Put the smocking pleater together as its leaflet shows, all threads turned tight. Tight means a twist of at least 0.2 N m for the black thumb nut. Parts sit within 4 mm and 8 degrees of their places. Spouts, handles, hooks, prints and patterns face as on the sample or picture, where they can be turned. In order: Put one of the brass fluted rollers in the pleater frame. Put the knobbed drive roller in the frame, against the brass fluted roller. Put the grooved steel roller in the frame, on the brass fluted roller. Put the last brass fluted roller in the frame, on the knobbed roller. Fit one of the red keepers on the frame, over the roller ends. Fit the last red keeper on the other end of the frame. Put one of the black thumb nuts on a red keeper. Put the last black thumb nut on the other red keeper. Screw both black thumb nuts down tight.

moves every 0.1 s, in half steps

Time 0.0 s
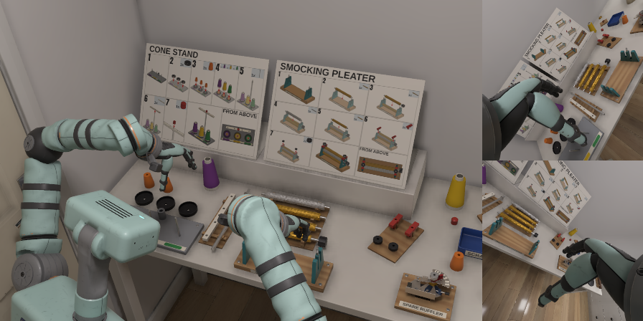C538 R504718450500600500568500574081t513490603i518589604m503590605e510716374 L444717512500600500433500426081t513510603i518411604m503410605e365697527

R498496499 L496496499
R496492499 L497492497
R493480496e496484499 L495480496501500498500e496482492
R494466494501500498500e492468493 L493468496e489464488
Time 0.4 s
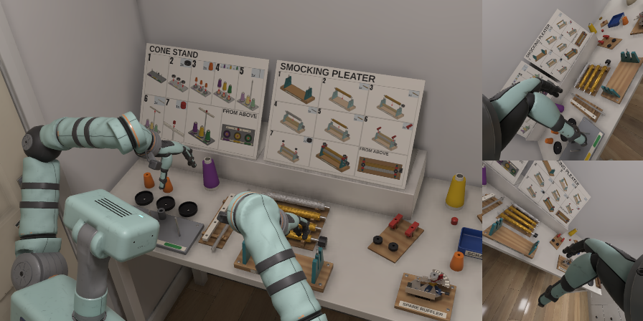C538 R504715449500600500568500574081t513490603i518589604m503590605e510714374 L444714512500600500433500426081t513510603i518411604m503410605e364695526

R492454493e491454489 L492456493e488452485
R493450496503500499500e490450492 L494450494e492448485
R496444499e489446494 L496444499503500499500e495446484
R500448500e489446494 L499448502e494448485
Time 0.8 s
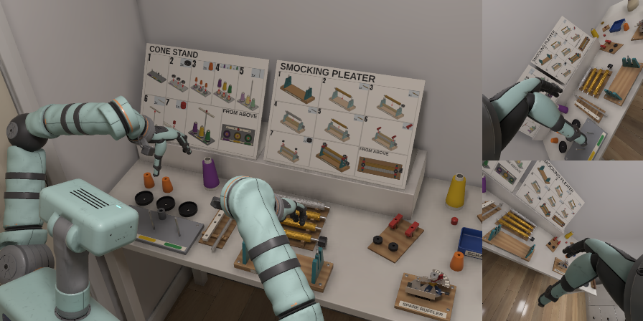C538 R503704448500600501568499574081t513490603i518589604m503590605e507703372 L443703511501600501432502426081t513510603i518411604m503410605e361683521

R499452502e487446494 L499452502500500500500e496450486
R497460501e490452492 L498460499e495456490
R498460499e492454493 L498462499e497458491
R498458499e491452495 L498458499e497456491
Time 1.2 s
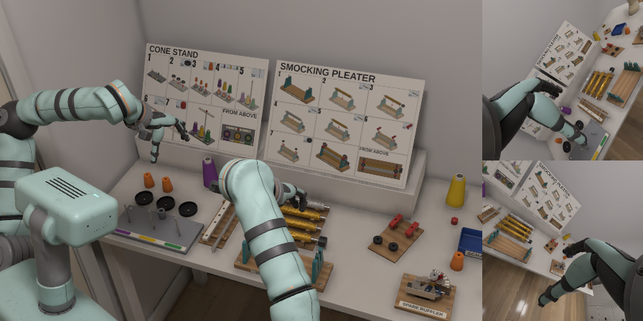C538 R503695448500600501568499574081t513490603i518589604m503590605e504691370 L443694511501600501433501426081t513510603i518411604m503410605e359672518

R498454499e491450497 L498454499e497454489
R498454499e491450497 L497454501e497456489
R499458502e491454497 L497458501e499460491
R499462502e492456497 L497462501e498462493
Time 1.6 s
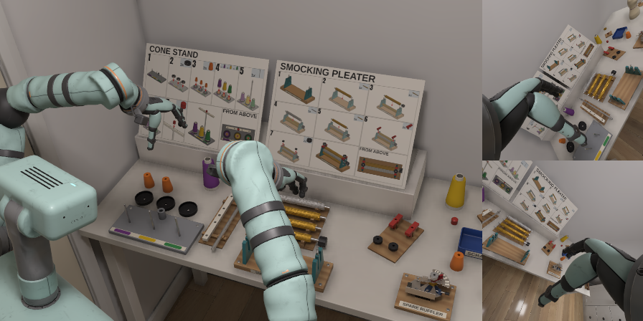C538 R504686449500600501568499574081t513490603i518589604m503590605e502681368 L443684511500600501433501426081t513510603i518411604m503410605e358662515

R497460501e492454497 L499462502e499460491
R497460501500500500500e492454499 L500460500e501460492
R500462500e492456499 L498462499e500462494
R500462500e494458500 L497462501498500499500e500462494
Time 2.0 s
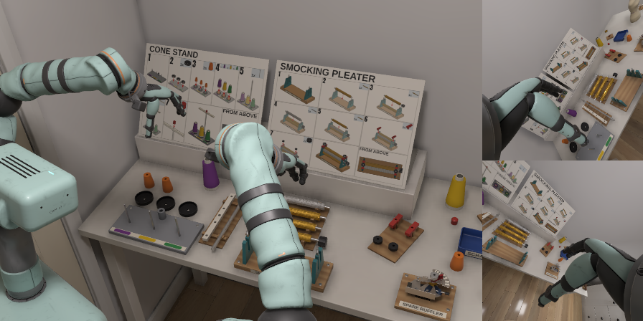C538 R504677449500600501568499574081t513490603i518589604m503590605e500671367 L444676512501600501433501426081t513510603i518411604m503410605e358653513

R499466502498500499500e494458500 L499466502e502464494
R499476502e496464499 L499478502e503470497
R499488502500500500500e498482499 L499490502499500502500
R499496502 L499498502
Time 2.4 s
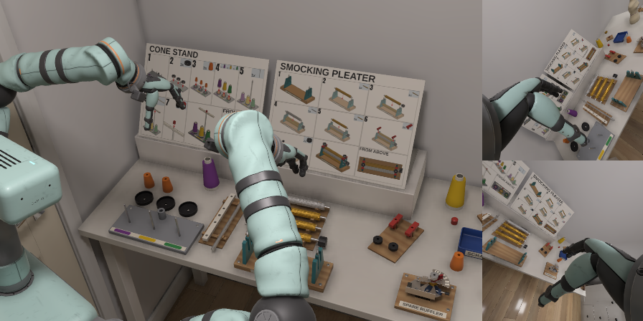C538 R504674449500600500568500574081t513490603i518589604m503590605e499663367 L444673512499600500432499426081t513510603i518411604m503410605e357646513

hold
R498494499500500500500
hold
R495494496
